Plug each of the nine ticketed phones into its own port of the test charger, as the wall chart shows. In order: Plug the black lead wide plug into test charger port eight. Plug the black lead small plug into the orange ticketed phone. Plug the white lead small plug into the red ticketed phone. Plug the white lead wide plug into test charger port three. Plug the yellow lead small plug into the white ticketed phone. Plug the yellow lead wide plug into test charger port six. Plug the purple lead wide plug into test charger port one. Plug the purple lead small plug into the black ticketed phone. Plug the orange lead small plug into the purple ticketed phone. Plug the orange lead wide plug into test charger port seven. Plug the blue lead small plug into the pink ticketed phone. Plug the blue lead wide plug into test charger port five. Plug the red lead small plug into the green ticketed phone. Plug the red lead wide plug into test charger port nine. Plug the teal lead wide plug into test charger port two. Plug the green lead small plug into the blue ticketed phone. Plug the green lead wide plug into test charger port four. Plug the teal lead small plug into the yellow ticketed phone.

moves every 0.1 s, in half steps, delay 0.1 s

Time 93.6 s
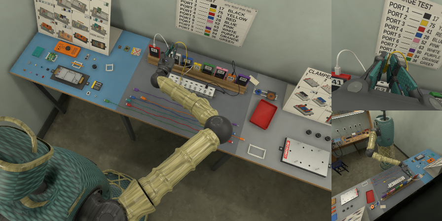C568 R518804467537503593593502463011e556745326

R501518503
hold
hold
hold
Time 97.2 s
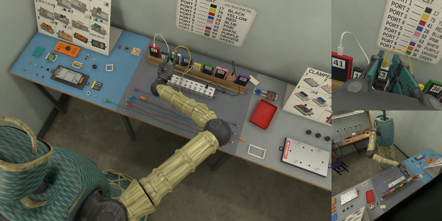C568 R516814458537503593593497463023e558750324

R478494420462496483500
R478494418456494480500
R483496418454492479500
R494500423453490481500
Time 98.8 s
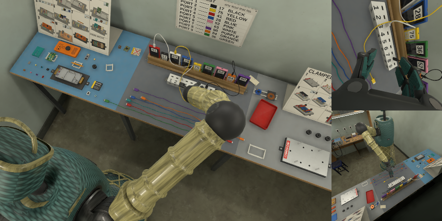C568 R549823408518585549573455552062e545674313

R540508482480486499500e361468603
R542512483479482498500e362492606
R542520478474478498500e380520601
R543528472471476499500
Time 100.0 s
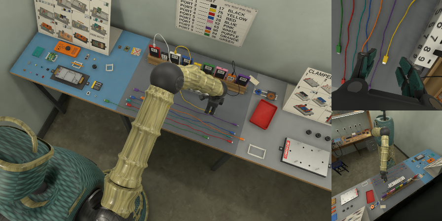C568 R572842391500600501533499594062e505691354

R501500498
hold
hold
hold
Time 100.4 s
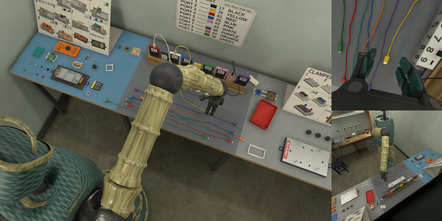C568 R573843391500600499532501595062e505692355

hold
R497500501
hold
hold
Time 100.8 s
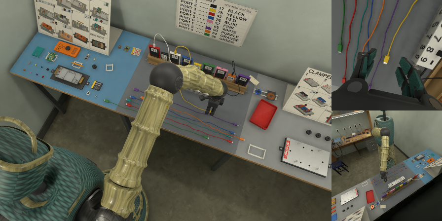C568 R572843391500600500533500595062e505692355

R499508502500500500464
R498518504
R499532506500502500500
R501538507500504500500
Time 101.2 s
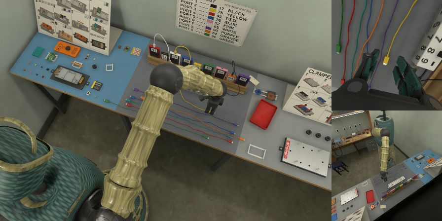C568 R572844391500600500533500595048e505694355

R500542504500504500500
R499540502
R498536499501502498500
R499528502
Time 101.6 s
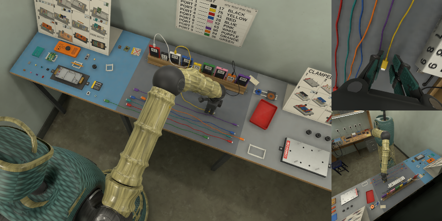C568 R572853392500600499535501594026e507701357

R499518502
R499512502
R499514502
hold
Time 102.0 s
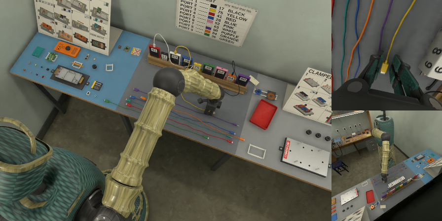C568 R572857392501600499536501593026e507704358

hold
R500510500504500502474
R500508500
hold
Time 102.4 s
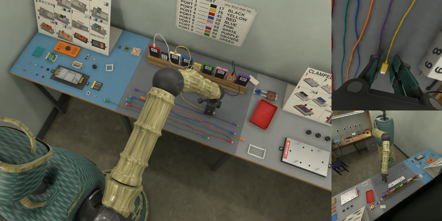C568 R572857392501600499536501593025e507704358

hold
R500506504
hold
hold
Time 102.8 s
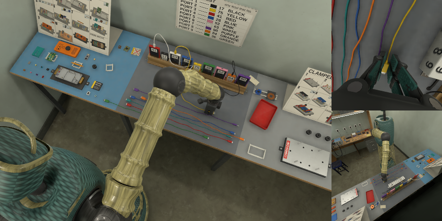C568 R572857392501600499536500593015e508703357

R500498504
R498488504502500501500
R495472502505506498500
R491454500513512497500e495448484
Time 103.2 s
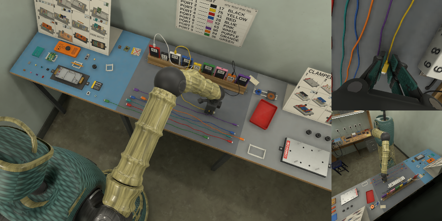C568 R572856393500600500536500593015e508702357

R487444500521522495500e507428468
R483444503528530494500
R482444504534532495500
R479446507536532495500
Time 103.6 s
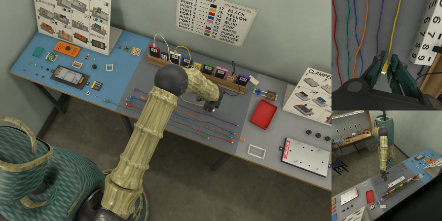C568 R570845393506599515550484585015e510687350

R479454505529528496500
R485466504522520500500
R487472504520516501500
R487474504520516501500
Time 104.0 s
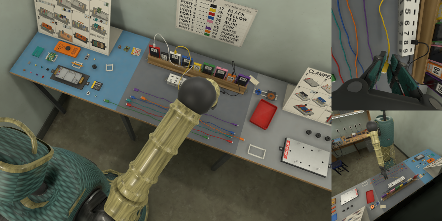C568 R565835394514593534565466568015e530674328

R485476504521518502500e614526383
R482478504525518504500e608544386
R479478510526518502500e593552399
R470480514530522504500e586568409
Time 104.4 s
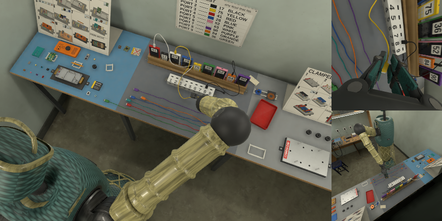C568 R562830395518587546574457552015e553678305

R458482517537526507500e586590413
R455484522543526508500e585616415
R462486528547524510500e575632426
R471492535546522512500
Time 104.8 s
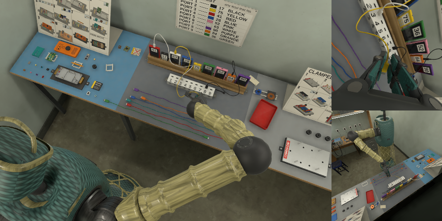C568 R554826399526574563583450525015e571696287

R480498544547522512500
R488506550547520514500
R496510552547516514500
R498514553547514517500
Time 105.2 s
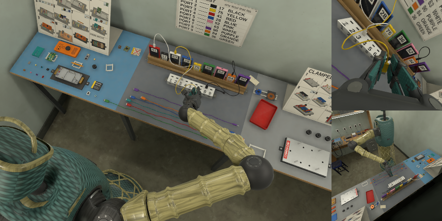C568 R550824408532552579589456493015e580722280

R499516551549512518500
R502518550547510517500
R500520549547508519500
R500524545545504518500
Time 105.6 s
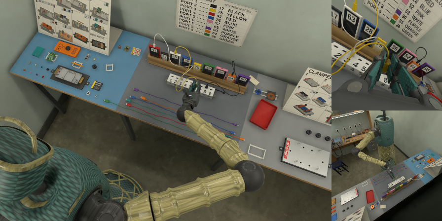C568 R551826419536527589592474470015e581746281

R500528540541502516500
R500532531533502514500
R497536519522500509500
R495534511
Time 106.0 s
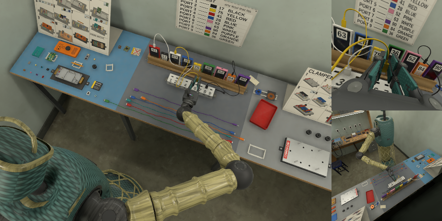C568 R552831428538504593593497462015e577765285

R496524504502500501500
R496514500
hold
R497502501
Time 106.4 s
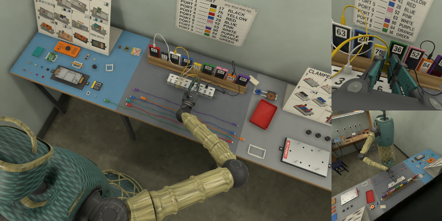C568 R552836429537500593593500463015e575770287

hold
hold
R500508500
R503518499
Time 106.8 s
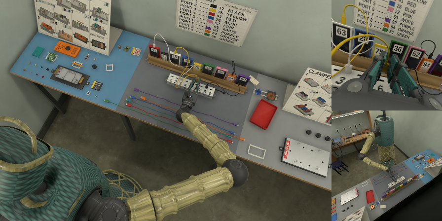C568 R552836429537500593593500463015e575770287

R503524499
R501524498
R498520499
R500514500
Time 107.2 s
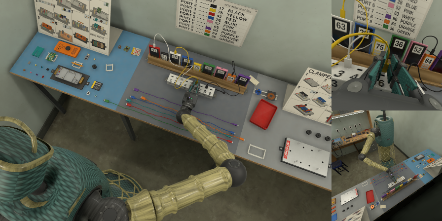C568 R553842429537500593593500463015e574772287

R500512500
R498516499
R498520499497500501500
R498522499495500502500
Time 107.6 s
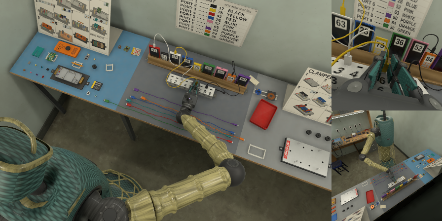C568 R553844429537499593593500463015e573774288

R497520501
hold
R498508499
R498502499499498502500
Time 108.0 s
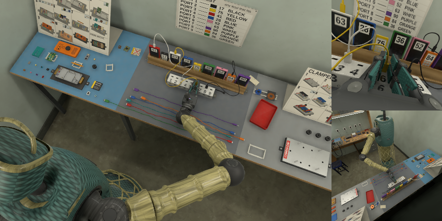C568 R553845429538500593593499462015e573774289

R498500499
R497500501500500500500
hold
hold
